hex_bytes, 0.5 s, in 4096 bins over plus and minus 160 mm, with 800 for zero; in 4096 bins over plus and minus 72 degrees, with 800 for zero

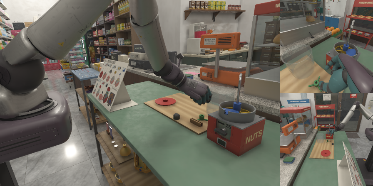R 246 266 663, 34 82 46, 80 0 -60, 23, tips 15 21 124, 15 73 125, 7 43 74, -10 40 66, -22 39 59. Base. Camera 391, -2 31 95, 100 7 0

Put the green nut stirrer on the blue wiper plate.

77F7F19988038007FDC3D800800800800800800800800800800800800800800800800800800
